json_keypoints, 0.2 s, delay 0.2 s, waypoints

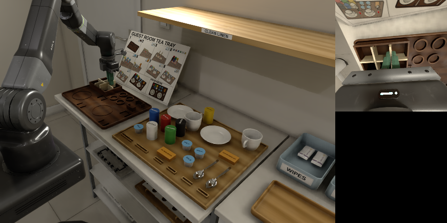R 590 272 912, 0 0 -100, -10 -100 0, 4. Base. Camera -119 -700 1459, 66 54 -52, 65 -76 4
{"arm": {"points": [590.3, 271.7, 1031.5, 591.5, 283.5, 911.5, 589.2, 259.6, 911.5]}, "base": [0.0, 0.0, 0.000]}

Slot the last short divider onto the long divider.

{"arm": {"points": [589.9, 271.4, 1020.4, 591.0, 281.3, 900.4, 589.0, 261.4, 900.4]}, "base": [0.4, -0.4, 0.000]}
